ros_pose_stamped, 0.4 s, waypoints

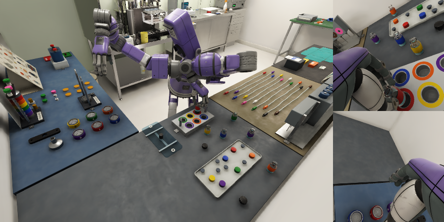R 402 -418 307, 0 0 -100, 100 0 0, 96, tips 15 -12 123, 21 106 124, 4 106 125, -13 107 122. L 374 50 85, 0 0 -100, -54 -84 0, 22, tips 15 -29 124, 23 -65 125, 6 -66 125, -10 -43 56. Base. Camera 1146 -97 672, -77 -3 -64, -5 100 1
right_pose: {position: {x: 0.4021, y: -0.4178, z: 0.3071}, orientation: {x: -0.707, y: -0.707, z: 0.000, w: 0.000}}
right_gripper: {position: 0.0960}
right_thumb: {thumb_x: 0.0149, thumb_y: -0.0120, thumb_z: 0.1231}
right_index: {index_x: 0.0211, index_y: 0.1056, index_z: 0.1242}
right_middle: {middle_x: 0.0039, middle_y: 0.1063, middle_z: 0.1253}
right_ring: {ring_x: -0.0126, ring_y: 0.1067, ring_z: 0.1216}
left_pose: {position: {x: 0.3738, y: 0.0495, z: 0.0853}, orientation: {x: -0.960, y: 0.279, z: -0.001, w: 0.000}}
left_gripper: {position: 0.0217}
left_thumb: {thumb_x: 0.0152, thumb_y: -0.0286, thumb_z: 0.1239}
left_index: {index_x: 0.0235, index_y: -0.0647, index_z: 0.1253}
left_middle: {middle_x: 0.0058, middle_y: -0.0658, middle_z: 0.1251}
left_ring: {ring_x: -0.0101, ring_y: -0.0425, ring_z: 0.0560}
base: {forward: 0.0000, left: 0.0000, turn_left: 0.000}

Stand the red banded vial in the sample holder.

right_pose: {position: {x: 0.4022, y: -0.4179, z: 0.3070}, orientation: {x: -0.707, y: -0.707, z: 0.000, w: 0.000}}
left_pose: {position: {x: 0.3746, y: 0.0491, z: 0.0790}, orientation: {x: -0.960, y: 0.279, z: 0.002, w: 0.000}}
left_gripper: {position: 0.0067}
left_thumb: {thumb_x: 0.0143, thumb_y: -0.0407, thumb_z: 0.1208}
left_index: {index_x: 0.0232, index_y: -0.0589, index_z: 0.1235}
left_middle: {middle_x: 0.0058, middle_y: -0.0598, middle_z: 0.1231}
left_ring: {ring_x: -0.0101, ring_y: -0.0432, ring_z: 0.0560}
base: {forward: 0.0001, left: 0.0000, turn_left: 0.000}
